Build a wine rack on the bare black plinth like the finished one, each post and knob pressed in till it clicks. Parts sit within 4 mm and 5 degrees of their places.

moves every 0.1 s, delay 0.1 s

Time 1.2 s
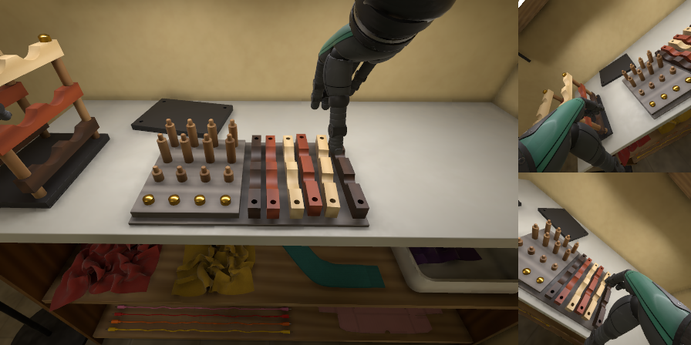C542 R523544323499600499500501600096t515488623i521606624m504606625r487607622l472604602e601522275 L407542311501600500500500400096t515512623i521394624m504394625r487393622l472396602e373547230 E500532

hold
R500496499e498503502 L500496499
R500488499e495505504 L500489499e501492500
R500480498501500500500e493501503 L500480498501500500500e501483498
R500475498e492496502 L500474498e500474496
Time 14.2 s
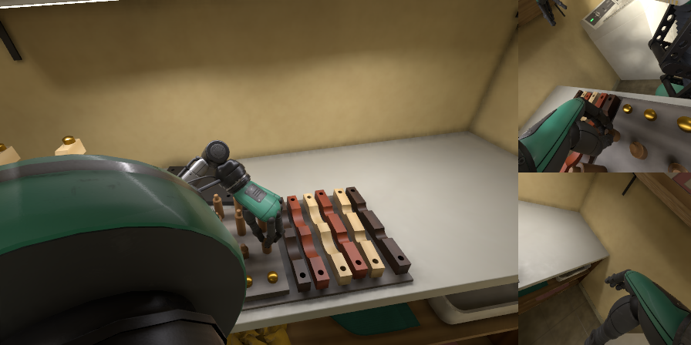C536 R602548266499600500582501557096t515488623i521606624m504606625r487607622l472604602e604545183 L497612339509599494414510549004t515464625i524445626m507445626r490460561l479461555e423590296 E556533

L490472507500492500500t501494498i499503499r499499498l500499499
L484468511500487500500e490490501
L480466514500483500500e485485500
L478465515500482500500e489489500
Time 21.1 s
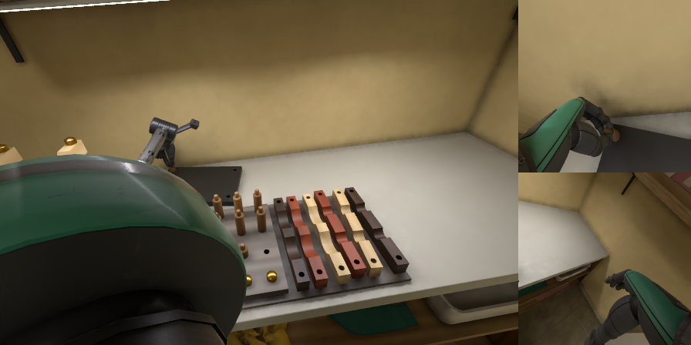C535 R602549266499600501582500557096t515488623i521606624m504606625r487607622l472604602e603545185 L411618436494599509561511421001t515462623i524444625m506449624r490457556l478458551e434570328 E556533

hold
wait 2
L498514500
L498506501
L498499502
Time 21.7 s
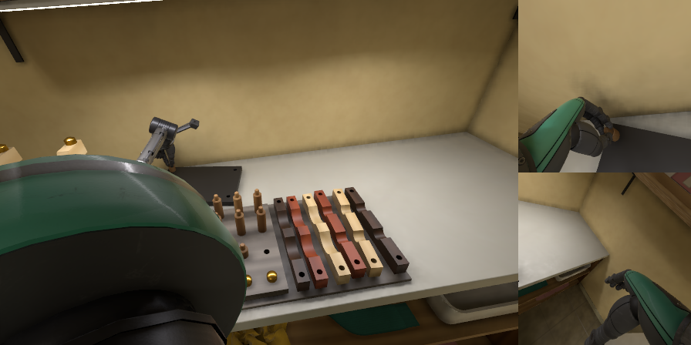C535 R602549266499600500582500557096t515488623i521606624m504606625r487607622l472604602e604545184 L411618435494600508561510421000t515462623i524444625m506449623r490457556l478458551e434570327 E556533

L499493501
L499492501
Lt501486495m500502499
hold
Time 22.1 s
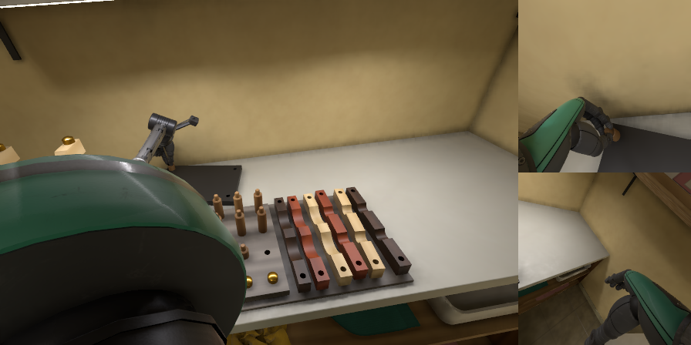C536 R602549266499600500582501557096t515488623i521606624m504606625r487607622l472604602e604545183 L411617434494600506561508421000t515462624i524444625m506450623r490457556l478458551e434569326 E556533

hold
hold
L500500500t501491497i499506498m500502499
L500501500t500497500i500502500m500501500
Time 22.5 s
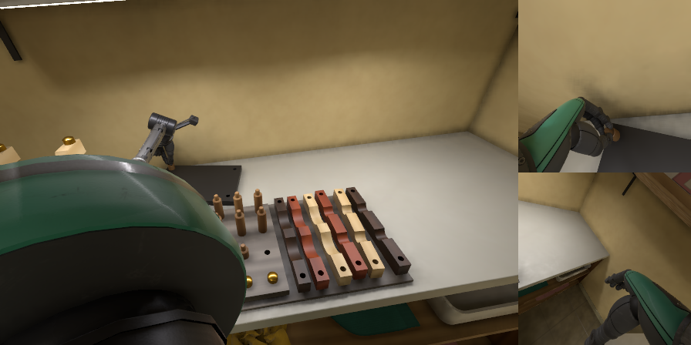C536 R602549266499600500582501557096t515488623i521606624m504606625r487607622l472604602e604545183 L411617435494600507561509421000t515462624i524443625m506450623r490457556l478458551e434569326 E556533

L501491498t500501500i500499500m500499500
L503479495500502500500t500502500i499499500m500498500
L510481483500508500500t500502500i499498500m500497500
L517490470499515500500t500508500i500493500m500489501r500501502l501502502
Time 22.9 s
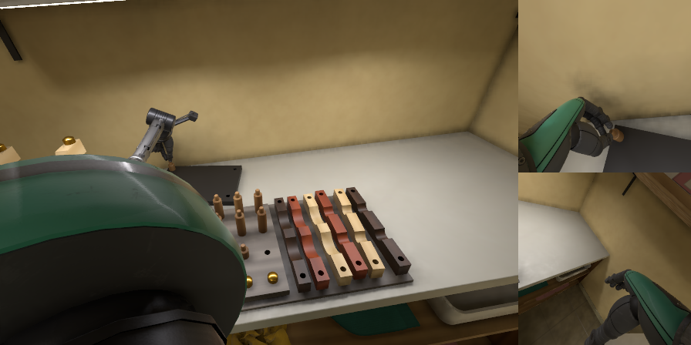C535 R602549266499600500582501557096t515488623i521606624m504606625r487607622l472604602e604545183 L412612434495600507559509420003t515463624i524442626m506448624r490457556l478458551e433569326 E556533

L518493462499518500500t500514500i500488499m500483501r500502506l500501503e478528462
L518493461499518500500t500511500r500501504l500501504e481523463
L519493463499519501500m500491501r500501503l500501503e485519466
L519494465499519501500r500500502l501502504e489515470
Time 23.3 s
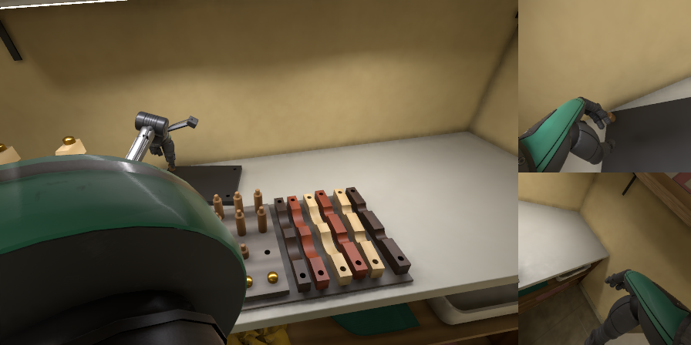C535 R602549266499600500582501557096t515488623i521606624m504606625r487607622l472604602e604545183 L421608418496600508536509407029t515475624i524431625m506432625r490459561l478459555e424580311 E556533

L518495467499519500500e490511473
L518495469498520500500t500501500r500500502l501501503
L517495471498520500500r500500502
L516495472499519500500r500500502
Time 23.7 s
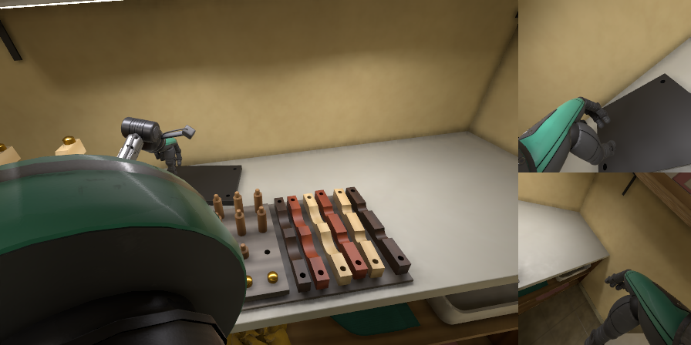C535 R602549266499600500582501557096t515488623i521606624m504606625r487607622l472604602e604545183 L429605405497600509508509401032t515476624i524430625m506430625r490459563l479461558e419585298 E556533

L516496473499519500500r500500502
L517496474498519500500
L517496474498519500500r500501501
L516496474499520500500
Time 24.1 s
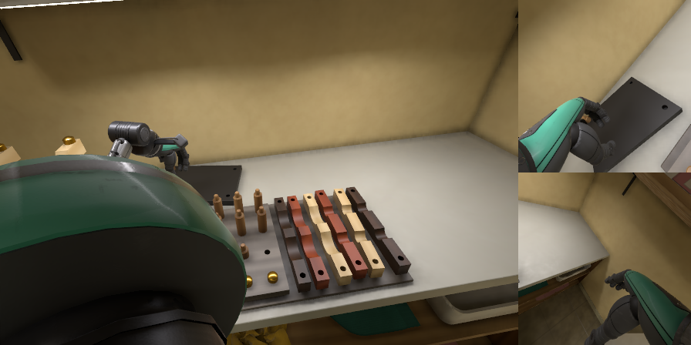C535 R602549266499600500582501557096t515488623i521606624m504606625r487607622l472604602e604545183 L436602393499600508480508402032t515477624i524430625m506430625r490459565l479462559e417587290 E556533

L516495475499520500500
L516495476498519500500
L516496477498519500500
L516496477499519500500
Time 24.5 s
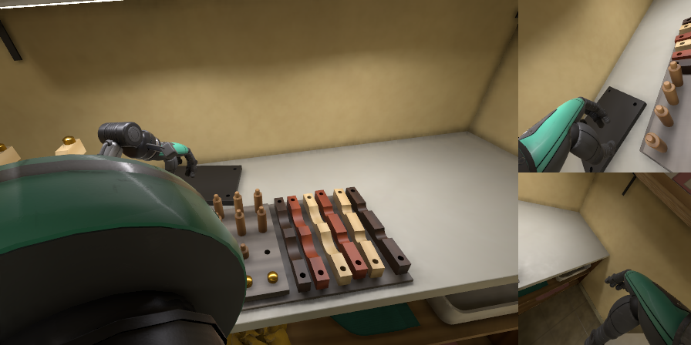C535 R602549266499600500582501557096t515488623i521606624m504606625r487607622l472604602e604545183 L443600382501600507453507412032t515477624i524430625m506430625r490460566l479462559e415588284 E556533

L516495477499519500500
L516495477498519500500
L516496479499519500500
L515498481499519500500
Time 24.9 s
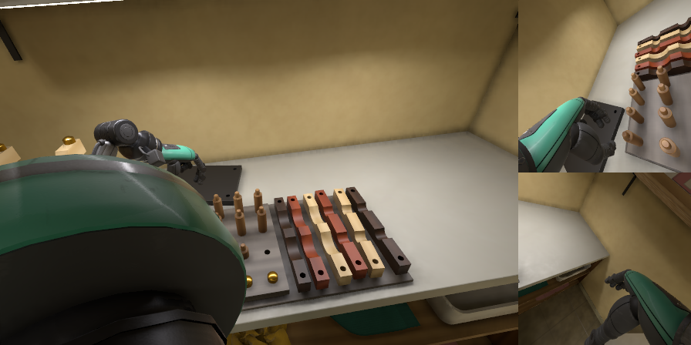C535 R602549266499600500582501557096t515488623i521606624m504606625r487607622l472604602e604545183 L450597373502600506430506429032t515477624i524430625m506430625r490460566l479462559e414587282 E556533

L515499482499519500500
L515500482499519500500
L515500482498519500500
L515500482498519501500
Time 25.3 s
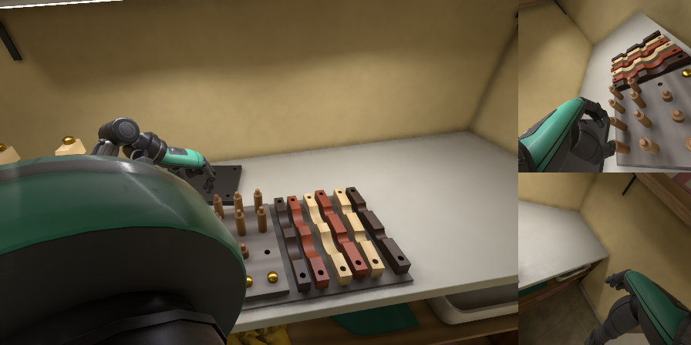C535 R602549266499600500582501557096t515488623i521606624m504606625r487607622l472604602e604545183 L458597363504600504411505456032t515477624i524430625m506430625r490460566l479462559e414587281 E556533

L515500483499519501500
L515501484499519500500
L515501485499519500500
L514500485499518500500
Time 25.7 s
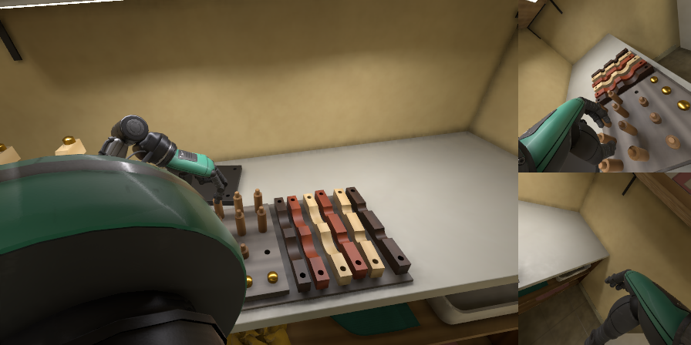C535 R602549266499600500582500557096t515488623i521606624m504606625r487607622l472604602e604545183 L464597356504600502402504483032t515477624i524430625m506430625r490460566l479462559e413585284 E556533

L514500485499518500500
L515500485499519500500
L515500485499519500500
L515501486499519500500
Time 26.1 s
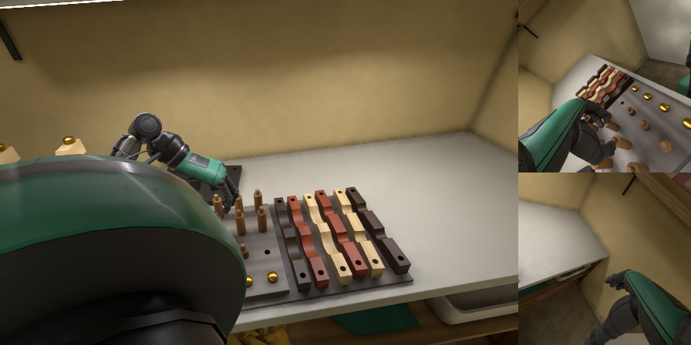C535 R602549266499600500582500557096t515488623i521606624m504606625r487607622l472604602e604545183 L470597350504600501400504508032t515477624i524430625m506430625r490460566l479462559e413585286 E556533

L517505485499519500500e498494509
L518511483499518501500e494489507
L520517481500517501500e493487506
L521521482500516500500e496492505
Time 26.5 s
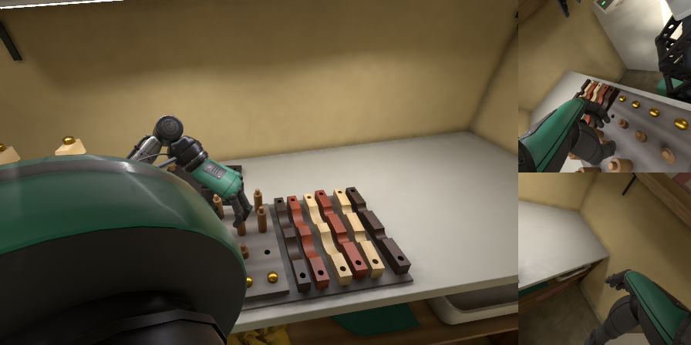C535 R602549266499600500582500557096t515488623i521606624m504606625r487607622l472604602e604545183 L479602342503600499408503538032t515477624i524430625m506430625r490460566l479462559e411580291 E556533

L516520486499511499500e500498503
L510515492499507499500
L504508496
hold
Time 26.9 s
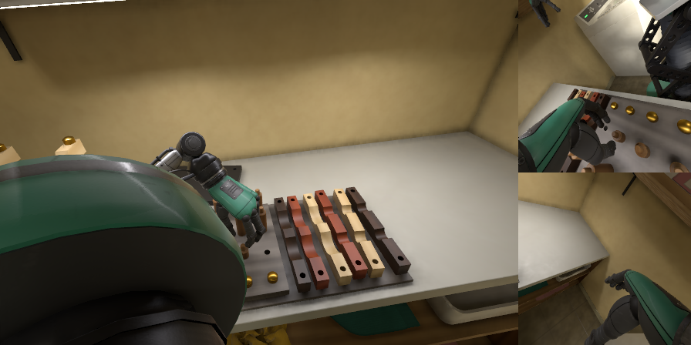C536 R602549266499600500582501557096t515488623i521606624m504606625r487607622l472604602e604545183 L484609338503600498413504549032t515477624i524430625m506430625r490460566l479462559e411580292 E556533

hold
hold
L500506501t500499500i499501500m501503500
L500512501500500499500t500496500i499503500m501505500
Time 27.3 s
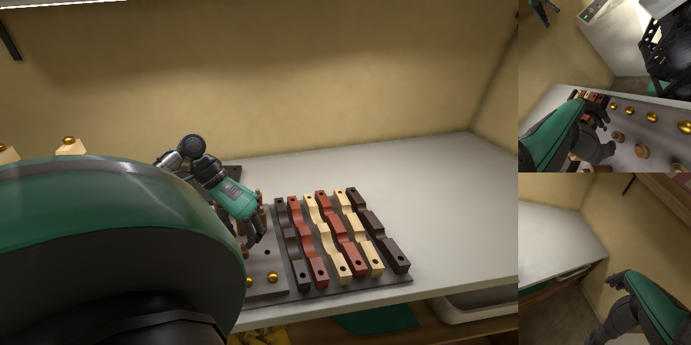C535 R602549266499600500582500557096t515488623i521606624m504606625r487607622l472604602e604545183 L484609338503600498413504549032t515477624i524430625m506430625r490460566l479462559e411580292 E556533

L499513501m500505500
L499512500i500503501m500505500
L500508500t500497500i500503500m500505500
L500503500i500504500m500505500
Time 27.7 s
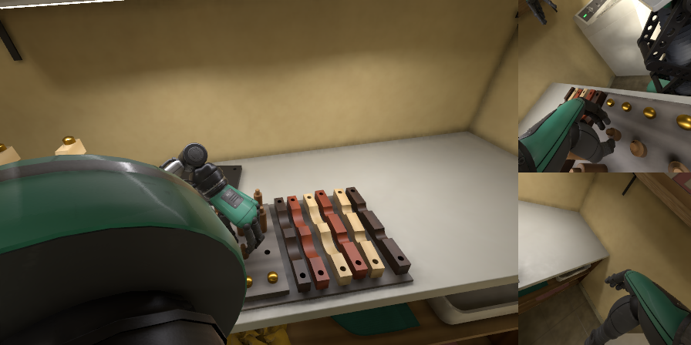C535 R602549266499600500582501557096t515488623i521606624m504606625r487607622l472604602e604545183 L484615338504600498413505549023t515473624i523433625m506436625r490460566l479462559e412581290 E556533

L500501500t500497501i500505500m500505500
Lt500497500m500505500
Lt500496500i500505500m500505500
Lt499495500i500505500m500505500
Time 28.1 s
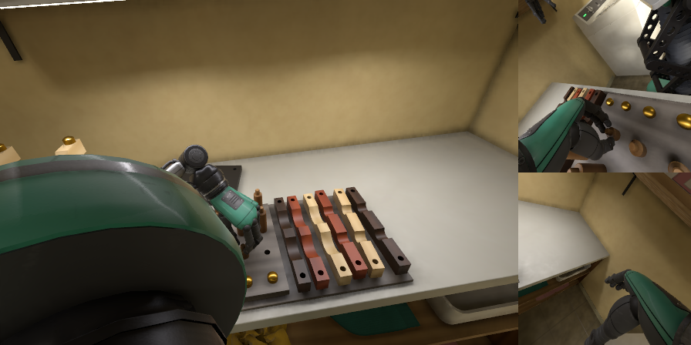C535 R602549266499600500582501557096t515488623i521606624m504606625r487607622l472604602e604545183 L484615338504600498413505549014t516469624i523438626m506443625r490460566l479462559e412581290 E556533

Li500505500m500505500
Lt500496500i500505500m500505500
Li500506500
L500499500i500502499m500501499
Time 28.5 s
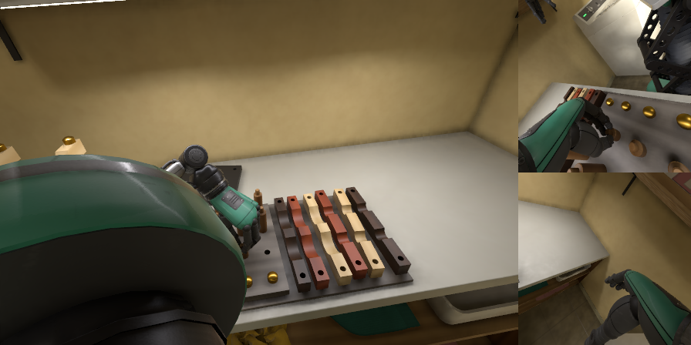C535 R602549266499600500582501557096t515488623i521606624m504606625r487607622l472604602e604545183 L484615338504600498413505549005t515466625i524443626m507448626r490460566l479462559e412581290 E556533

Lt501493498i499503498m500502498r500499498l500499499
L500498500i499502498r500500497l501499498
Lt500493498i499503499r500500497l501500497
L500498500t500495499i499504499m500502500r500500497l500500498
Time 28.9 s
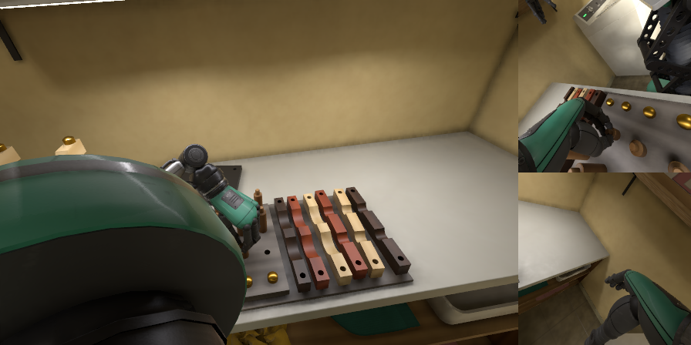C535 R602549266499600500582501557096t515488623i521606624m504606625r487607622l472604602e604545183 L484615338504600498413505549004t515465624i524443625m507449625r490460564l479461558e412581290 E556533

L500496500l500499498
L500489500r500499498
L500482500499499499500
L499477501498497497500
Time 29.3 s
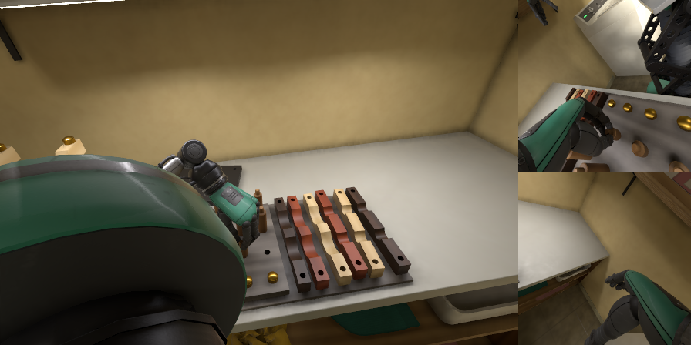C535 R602549266499600500582501557096t515488623i521606624m504606625r487607622l472604602e604545183 L484610338505600498413505549004t515465625i524444626m507449625r490459561l479460555e412581291 E556533

L498475503498494495500
L498475505497489493500
L497475507496486492500t500494498
L497476510497483494500i499505499l500500499
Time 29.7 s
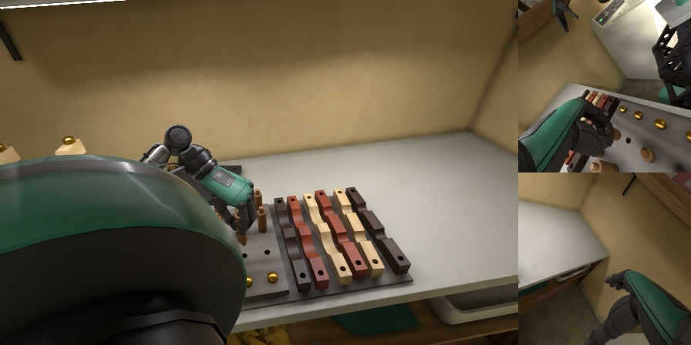C535 R602549266499600500582501557096t515488623i521606624m504606625r487607622l472604602e604545183 L483600340514599495408514538004t515465625i524444626m507449625r490459561l479460555e412582290 E556533

L498477512499482497500t501493498m499502499r500499499e498500495
L498477513500481500500
L498478514500481500500i499505498
L497480516500481500500r500500499
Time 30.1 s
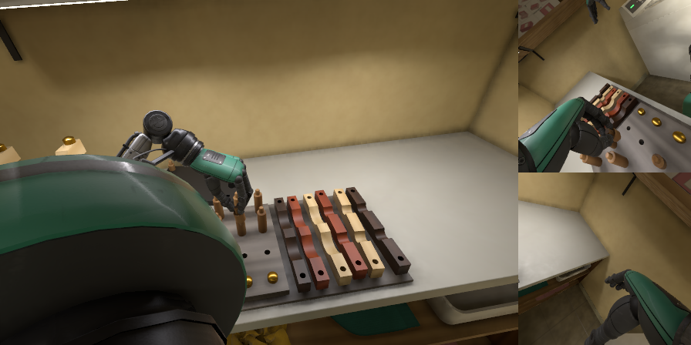C535 R602549266499600500582501557096t515488623i521606624m504606625r487607622l472604602e604545183 L482590345518598498402518511003t515464624i524444626m506450625r490458560l479460554e412583288 E556533

L497483519500481500500t500495499m500501500
L497489524501481500500
L496496528501481500500r500500501
L495499531501481500500i499504499l500500501
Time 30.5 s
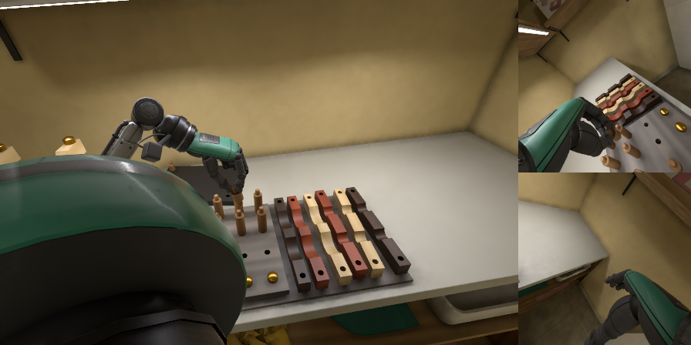C535 R602549266499600500582501557096t515488623i521606624m504606625r487607622l472604602e604545183 L481584357518598503404518479003t515465625i524444626m506450626r490458559l479460554e412582290 E556533

L495500534500481500500t501494498
L495500538500481500500t501493498i499505498
L495502542501481500500m500501499r500500499l500500499e500491514
L494509546501482500500
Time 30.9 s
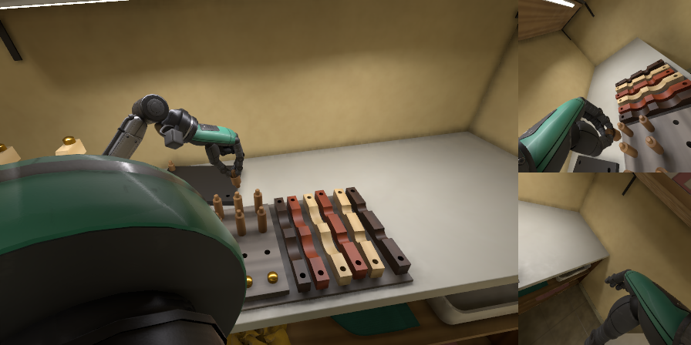C535 R602549266499600500582500557096t515488623i521606624m504606625r487607622l472604602e604545183 L478584371517598507412518455003t515464624i524444626m506450626r490458560l478460555e413580293 E556533

L493517548501482500500
L493522549501482500500
L494523549501483501500
L494523550501484501500
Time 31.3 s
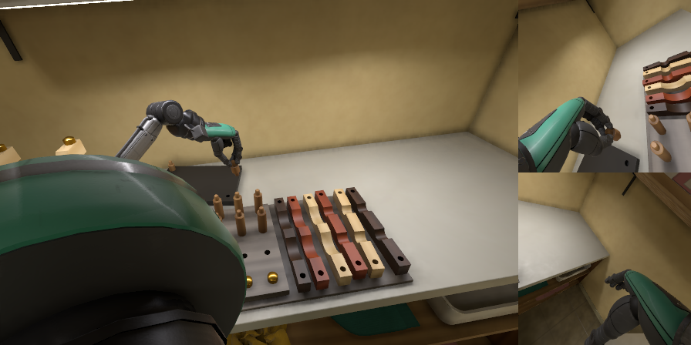C535 R602549266499600500582500557096t515488623i521606624m504606625r487607622l472604602e604545183 L475592392514598511427518434003t515464624i524444626m506450625r490458559l478460554e414578301 E556533

L494523550500484501500
L494523550498486502500
L495522550495490503500
L497521547494492504500
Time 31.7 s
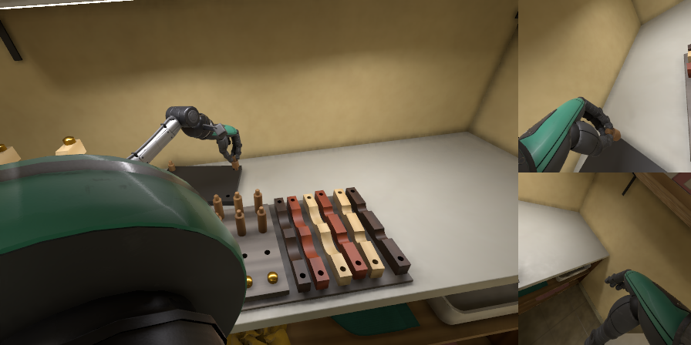C535 R602549266499600500582500557096t515488623i521606624m504606625r487607622l472604602e604545183 L472602414509599510443513419003t515464624i524444626m506450625r490458559l478460554e420573312 E556533

L497519542495493505500
L496516531497495504500e519472527
L496513519498497502500
L497509509
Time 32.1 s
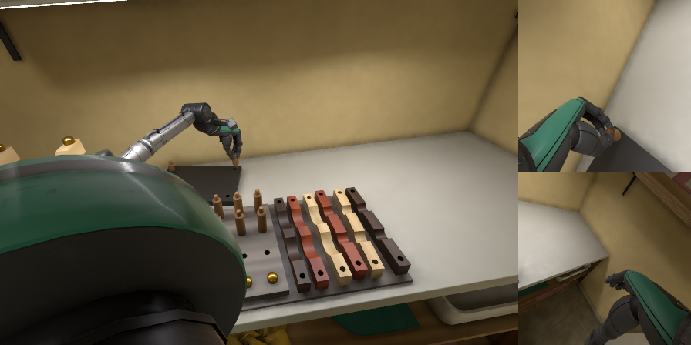C536 R602549266499600500582500557096t515488623i521606624m504606625r487607622l472604602e604545183 L470610429502600503450504413003t515464624i524444626m506450625r490458559l478460554e429560327 E556533

hold
Lt501495499
hold
Lr500500501l501500501
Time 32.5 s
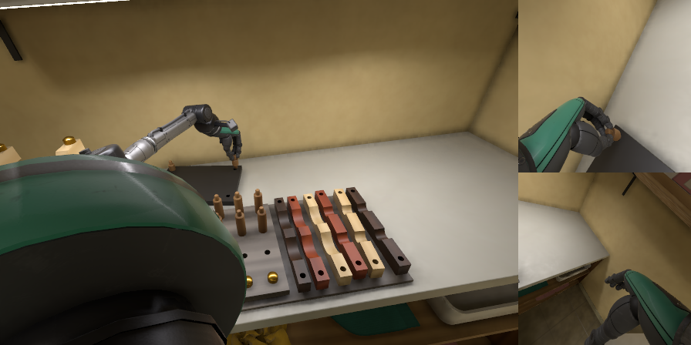C535 R602549266499600500582500557096t515488623i521606624m504606625r487607622l472604602e604545183 L470611431502600503450503413003t515464625i524444626m506450625r490458559l478460554e431559329 E556533

L498502502
L494503505
L495503505
L498501502
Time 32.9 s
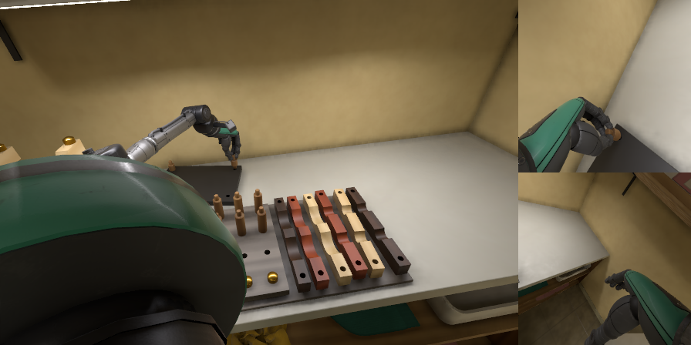C535 R602549266499600500582500557096t515488623i521606624m504606625r487607622l472604602e604545183 L468612432502600503451504413003t515464625i524444626m506450625r490458560l479460555e432559330 E556533

hold
hold
L500500500
L499502500
L499505499
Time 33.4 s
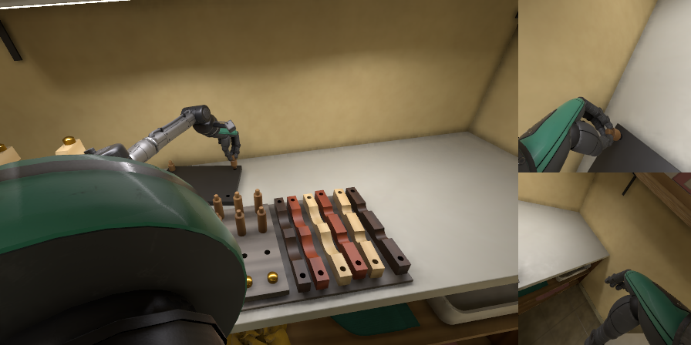C535 R602549266499600500582500557096t515488623i521606624m504606625r487607622l472604602e604545183 L468612432502600503450504413003t515464625i524444626m506450625r490458560l479460555e433559330 E556533

L500506499
L501506501
L501505502
L501503501
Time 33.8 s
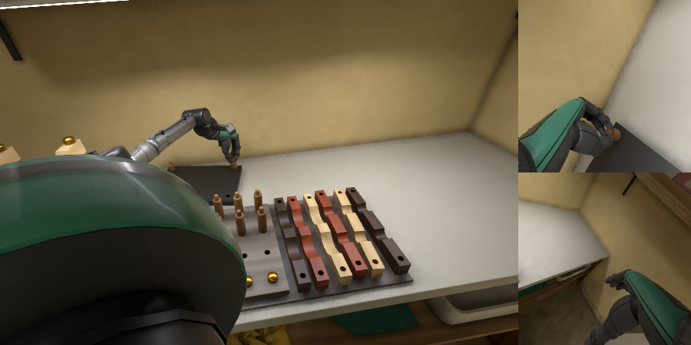C535 R602549266499600500582500557096t515488623i521606624m504606625r487607622l472604602e604545183 L468615432502600503450504413003t515464625i524444626m506450625r490458560l479460555e433560330 E556533

hold
hold
hold
hold
L500503500t501493498
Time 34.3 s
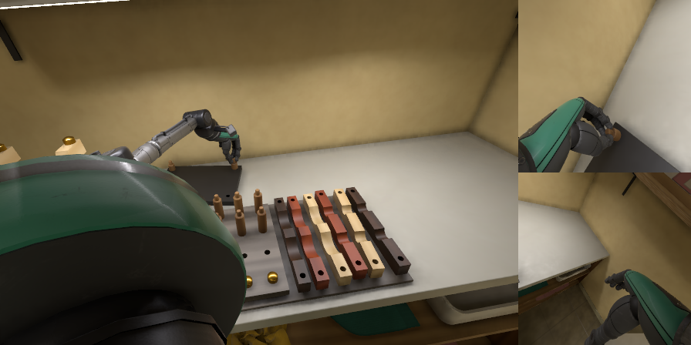C535 R602549266499600500582500557096t515488623i521606624m504606625r487607622l472604602e604545183 L468616433502600503450503413003t515464625i524444626m506450625r490458560l479460555e434560330 E556533

L499506500t502489497i498507498m500502499r499500499l500499499
L499512500t502489496m500503499r499500497l500499498
L498517499t502488496i498509497
L498519498t503487496r500499497l500499498
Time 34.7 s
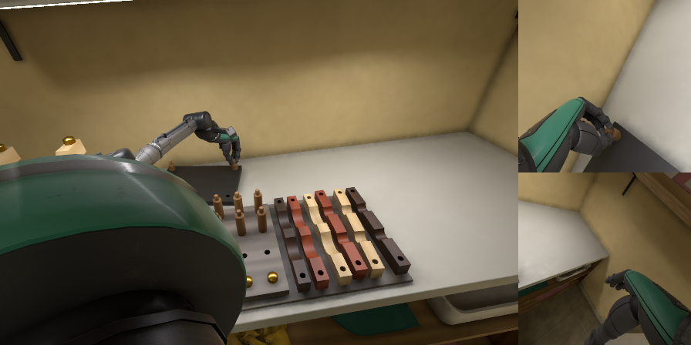C535 R602549266499600500582500557096t515488623i521606624m504606625r487607622l472604602e604545183 L468617433502600504450504413001t514463624i524443626m506452624r490458559l479459554e435562330 E556533

L497522498t502486495m500504498l500499498
L497522499t502485495
L497524499r500499499
hold
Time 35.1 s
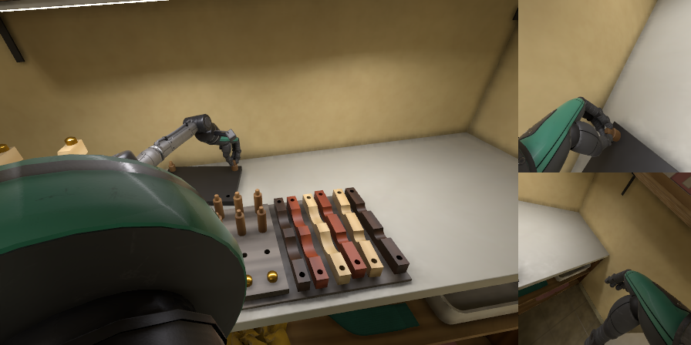C535 R602549266499600501582500557096t515488623i521606624m504606625r487607622l472604602e604545185 L468618434503600505450506413000t514463624i524444626m506453623r490457557l478458551e435563332 E556533

hold
hold
L498515499
L499507500
